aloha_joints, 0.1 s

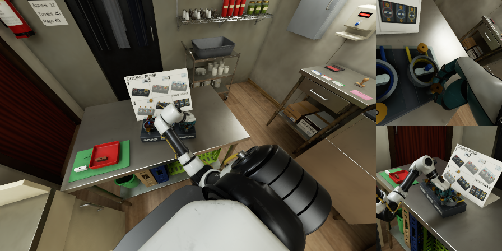R joints 14 3 101 -35 -105 67, 425 -349 105, 0 0 -100, 17 -99 0, 17, tips 10 30 124, 24 61 125, 7 63 125, -10 41 57, -22 41 51. Torso joints 444. Base. Head -40 50. Camera 52 -52 682, 49 -41 -77, -64 -77 0
[0.251, 0.055, 1.765, -0.607, -1.831, 1.176, 0.17, 0.010, 0.030, 0.124, 0.024, 0.061, 0.125, 0.007, 0.063, 0.125, -0.010, 0.041, 0.057, -0.022, 0.041, 0.051, 0.444, 0.000, 0.000, 0.000, -0.698, 0.872]

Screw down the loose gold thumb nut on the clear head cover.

[0.251, 0.058, 1.766, -0.603, -1.833, 1.173, 0.02, 0.016, 0.045, 0.120, 0.022, 0.054, 0.123, 0.006, 0.056, 0.122, -0.011, 0.041, 0.057, -0.021, 0.041, 0.051, 0.444, 0.000, 0.000, 0.000, -0.697, 0.872]
